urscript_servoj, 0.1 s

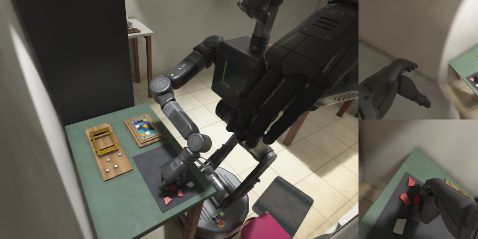R joints 70 -5 -98 84 -148 88 -80, 433 137 3, 3 0 -100, 100 -7 3, 17, tips 17 25 107, 17 70 108, 6 44 74, -10 41 66, -21 39 60. L joints -17 139 45 59 122 -87 6, 456 401 577, 0 0 -100, -100 0 0, 96, tips 15 12 123, 21 -106 124, 4 -106 125, -13 -107 122, -28 -104 102. Torso joints 339. Base. Camera 689 528 756, -43 -63 -65, -85 52 6
servoj([1.2241, -0.0947, -1.7060, 1.4744, -2.5913, 1.5421, -1.4050]) # right
rq_move(209) # right
set_thumb([0.017, 0.025, 0.107]) # right
set_index([0.017, 0.070, 0.108]) # right
set_middle([0.006, 0.044, 0.074]) # right
set_ring([-0.010, 0.041, 0.066]) # right
set_little([-0.021, 0.039, 0.060]) # right
servoj([-0.3020, 2.4175, 0.7817, 1.0287, 2.1300, -1.5236, 0.1117]) # left
rq_move(0) # left
set_thumb([0.015, 0.012, 0.123]) # left
set_index([0.021, -0.106, 0.124]) # left
set_middle([0.004, -0.106, 0.125]) # left
set_ring([-0.013, -0.107, 0.122]) # left
set_little([-0.028, -0.104, 0.102]) # left
set_torso([0.339])
set_base([0.000, 0.000, 0.0000])

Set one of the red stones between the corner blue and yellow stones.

servoj([1.2238, -0.0953, -1.7068, 1.4743, -2.5924, 1.5413, -1.4045]) # right
rq_move(212) # right
set_thumb([0.017, 0.027, 0.107]) # right
set_index([0.017, 0.067, 0.108]) # right
set_base([0.000, 0.000, -0.0001])
